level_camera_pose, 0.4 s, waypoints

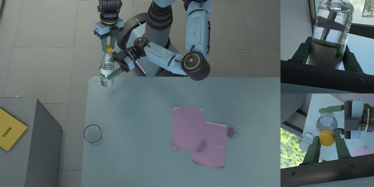R -101 993 611, -7 93 -36, 76 29 59, 30. L -119 1119 557, -79 8 -61, 57 -27 -78, 60. Camera 1244, 3 93 38, 100 -3 0
R475748403493593464576529559030 L470780389421508439557473422060

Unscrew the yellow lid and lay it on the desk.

R475748403492593463573530562028 L470780389421508439557473422059
